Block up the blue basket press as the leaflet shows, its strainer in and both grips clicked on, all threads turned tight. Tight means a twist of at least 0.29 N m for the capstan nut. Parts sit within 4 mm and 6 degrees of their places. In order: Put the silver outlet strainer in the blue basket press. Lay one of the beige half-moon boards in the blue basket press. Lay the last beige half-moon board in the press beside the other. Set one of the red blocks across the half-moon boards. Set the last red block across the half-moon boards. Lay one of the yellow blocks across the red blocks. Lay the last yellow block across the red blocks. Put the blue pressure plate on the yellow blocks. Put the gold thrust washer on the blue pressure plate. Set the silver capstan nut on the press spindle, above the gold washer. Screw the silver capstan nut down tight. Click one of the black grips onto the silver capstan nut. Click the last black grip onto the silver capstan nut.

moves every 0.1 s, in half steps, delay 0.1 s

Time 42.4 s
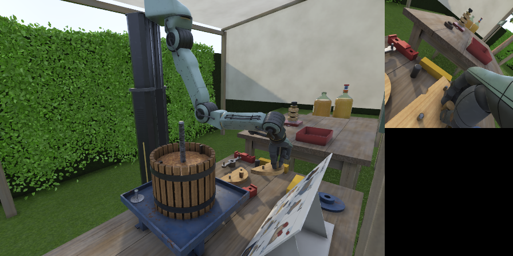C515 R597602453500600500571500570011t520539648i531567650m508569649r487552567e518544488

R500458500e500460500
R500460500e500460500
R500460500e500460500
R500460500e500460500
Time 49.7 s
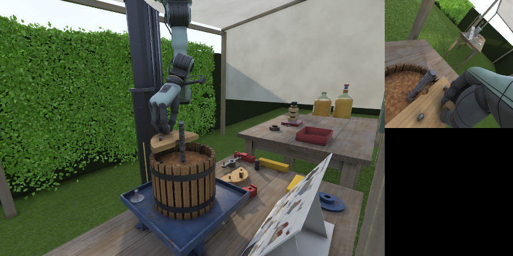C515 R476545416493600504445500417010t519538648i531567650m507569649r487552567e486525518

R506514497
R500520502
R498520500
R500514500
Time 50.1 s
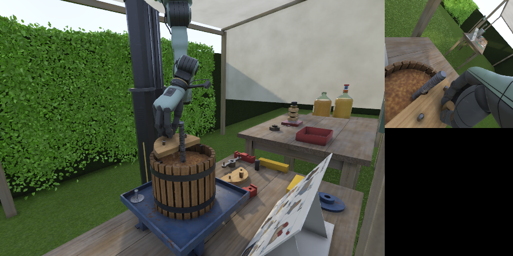C515 R478548414490599507447501415010t519538648i531567650m507569649r487552567e486525516

R502506498
R504502497498500498500
R502502500495500497500
R500504502493500495500
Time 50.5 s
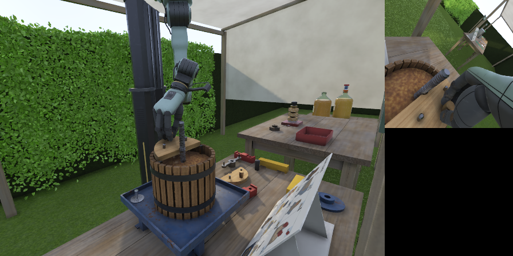C515 R478551414490599507447501415010t519538648i531567650m507569649r487552567e486525517

R496508503493500493500
R495512505490500491500
R495514505490500489500
R495514505488500490500
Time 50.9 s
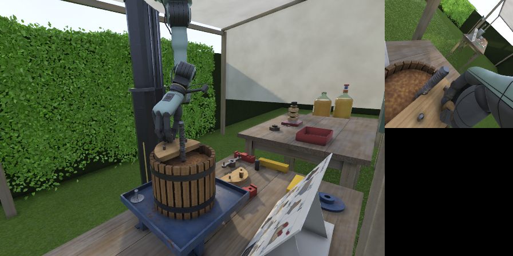C515 R478553414495600502447499415010t519538648i531567650m507569649r487552567e485525522

R493514507488500490500
R497508505493500493500
hold
hold
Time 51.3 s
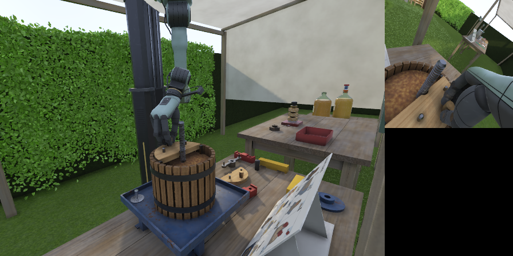C515 R477556415502600495447497415010t519538648i531567650m507569649r487552567e485524528

hold
R497508505495500497500
R495514507493500493500
R497518505495500493500
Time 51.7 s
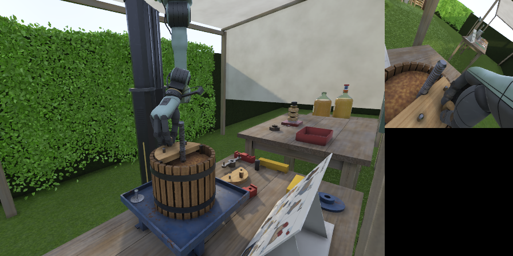C515 R477557415503600493447496415010t519538648i531567650m507569649r487552567e485524529

R500516500
R500514500498500500500
R500510500
R500506500
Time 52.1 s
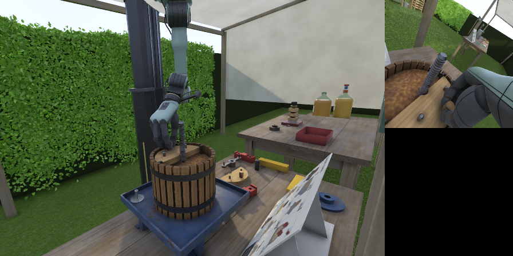C515 R477560415506599491447495415010t519538648i531567650m507569649r487552567e485524532

R500502500
hold
hold
R500500500t501522492i497489495m500486493
Rt500508498i499496499m500495498
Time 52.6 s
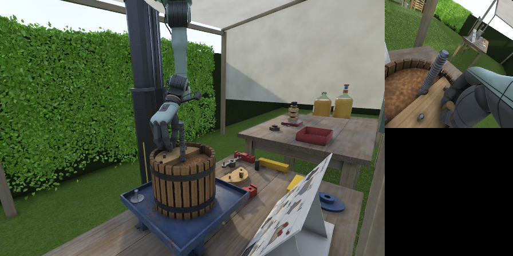C515 R477562415506599491447495415011t519538648i531567650m507569649r487552567e485524533

Rt500499500i500501500m499500500
Rm499501500
Ri500501500m500501500
Rt500500499
Rt500498500i500503500m500503500
Rt500494500i500509500m501508500r500498504
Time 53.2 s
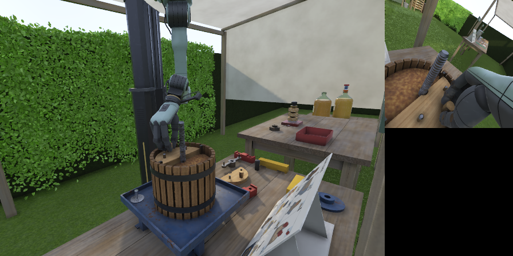C515 R477561415506599490447495415015t519536648i531569650m507571650r487552567e485524533

Rt500492501i500514499m501511500r500497507
Rt500496500i500509499m501507500r500497508
Rt500500501i500504500r500499507
Rt500502500r500499505
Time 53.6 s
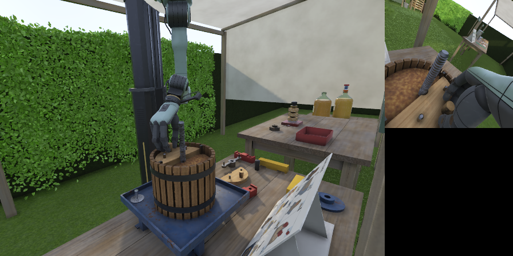C515 R477561415506599490447495415031t519529648i531579650m508580650r487549572e485524533

R500496502t500502500r500500504
R500476502
R500454500
R500440498
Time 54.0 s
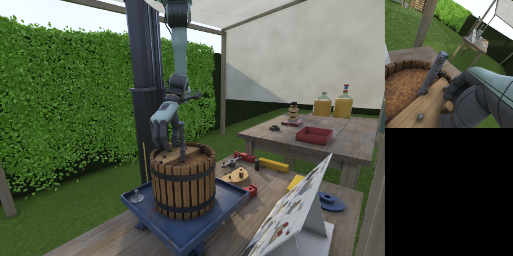C515 R477559415506599490447495415031t519531649i531581650m508581650r487548579e485524533

R500438500
R500446500
R500462500
R500480500
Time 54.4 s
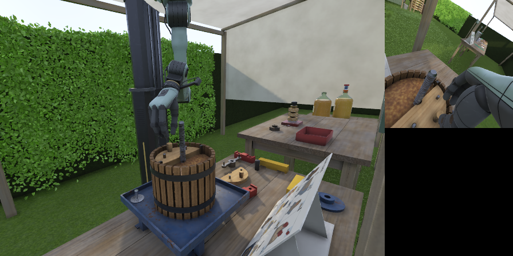C515 R477547415506599490447495416031t519531649i531581650m508581650r487549579e485524528

hold
hold
hold
R514478510502504500500t500496500i500504500m500504500
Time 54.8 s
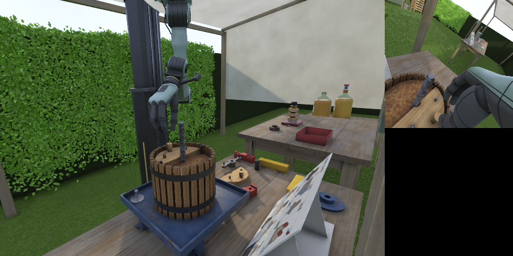C515 R477544415506599490447495415031t519531649i531581650m508581650r487549579e485524527

R532460523502506502500t500493500i500507500m500508500
R551470536502508502500t500493500i500507500
R563492548504510501500
R569512551504512501500m500501500
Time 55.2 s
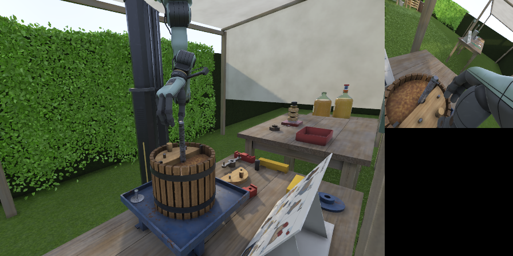C515 R485538421504600492442496418045t519525649i531588650m508589650r487549580e484524527

R571528551504512501500
R571540549506512501500
R571548549506514501500
R571556549506514501500
